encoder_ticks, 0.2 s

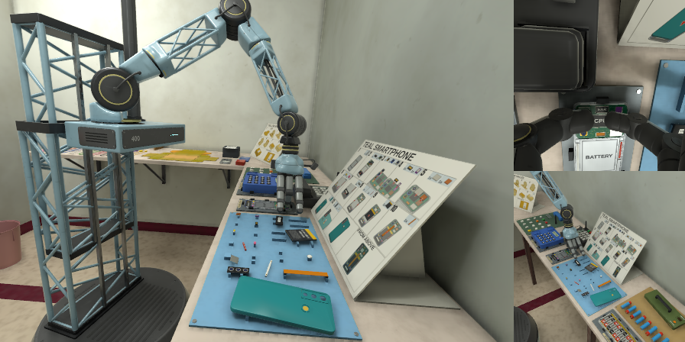R joints -42 49 -33 113 39 28 60, 643 133 18, 3 -11 -99, 22 -97 12, 11, tips 0 -18 158, 30 119 162, 0 16 160, -30 119 162. Torso joints 531. Camera 740 -684 314, -25 94 -22, 96 27 6
1572,2607,1676,3336,2493,2372,2735,11,0,-18,158,30,119,162,0,16,160,-30,119,162,531

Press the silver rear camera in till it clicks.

1573,2618,1680,3333,2496,2364,2736,11,0,-18,158,30,123,158,0,15,160,-30,123,158,531
